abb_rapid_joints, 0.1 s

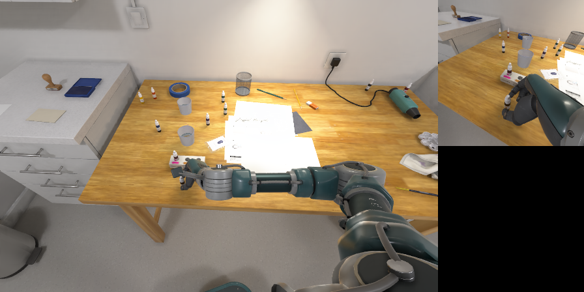R joints 43 45 -76 122 12 -62 108, 475 -5 40, 12 51 -85, 97 -23 0, 17, tips 15 24 124, 15 68 126, 7 44 74, -10 40 66, -21 39 59. Torso joints 679. Base. Head -17 50. Camera 127 -26 616, 61 -19 -77, -29 -96 0
MoveAbsJ [43.0,45.2,-76.2,121.9,11.6,-62.0,107.8], vmax, fine, tool0;
g_MoveTo 17.1;
Set_thumb [15.4,23.9,124.3];
Set_index [15.5,68.1,125.6];
Set_middle [6.6,43.8,74.3];
Set_ring [-9.8,39.9,65.6];
Set_little [-21.4,39.2,59.3];
Set_torso [678.6];
Set_base [0.0,0.0,0.0];
Set_head [-17.0,49.9];

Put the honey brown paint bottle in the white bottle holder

MoveAbsJ [43.1,44.7,-76.5,121.4,11.1,-62.0,108.0], vmax, fine, tool0;
g_MoveTo 11.2;
Set_thumb [15.4,27.1,124.3];
Set_index [15.5,63.1,125.6];
Set_middle [6.6,43.8,74.4];
Set_ring [-9.8,40.6,65.2];
Set_little [-21.2,39.1,59.5];
Set_torso [677.6];
Set_base [-0.1,-0.2,0.0];
